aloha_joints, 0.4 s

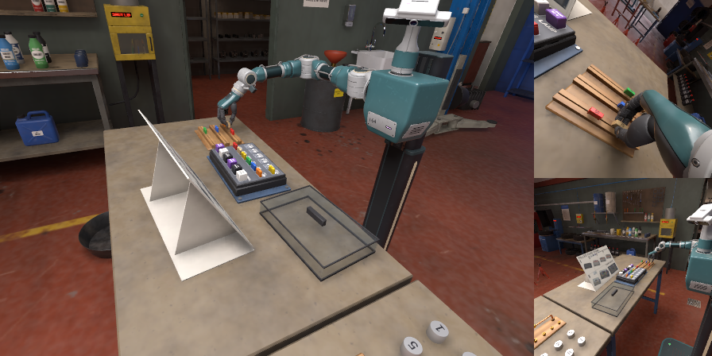R joints 81 90 -86 92 88 -48 2, 501 -504 49, -1 0 -100, 100 1 -1, 4, tips 15 35 124, 23 54 125, 6 54 125, -10 41 62, -21 40 55. Torso joints 637. Base. Camera 940 694 545, -41 -74 -53, -89 46 5
[1.407, 1.577, -1.501, 1.609, 1.543, -0.839, 0.036, 0.05, 0.015, 0.035, 0.124, 0.023, 0.054, 0.125, 0.006, 0.054, 0.125, -0.010, 0.041, 0.062, -0.021, 0.040, 0.055, 0.637, 0.000, 0.000, 0.000]

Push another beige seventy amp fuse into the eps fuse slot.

[1.475, 1.564, -1.385, 1.741, 1.462, -1.033, 0.199, 0.00, 0.016, 0.049, 0.119, 0.022, 0.048, 0.122, 0.005, 0.048, 0.122, -0.010, 0.041, 0.057, -0.021, 0.041, 0.052, 0.637, 0.000, 0.000, 0.000]
